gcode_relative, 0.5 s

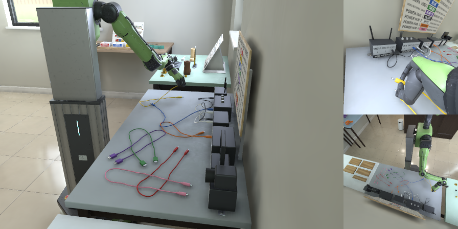R 352 -542 81, 18 -26 -95, -82 -57 0, 1, tips 18 35 106, 19 56 107, 7 45 62, -10 44 55. Base. Camera -1427 -578 663, 91 6 -41, 6 -100 0

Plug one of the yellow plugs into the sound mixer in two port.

G91 G1 X-0.8 Y-0.1 Z0.0 A0.1 B0.0 C0.2 S0.0
M100 (ring) -0.5 0.0 1.1
M100 (base) 19.4 -0.5 -3.1
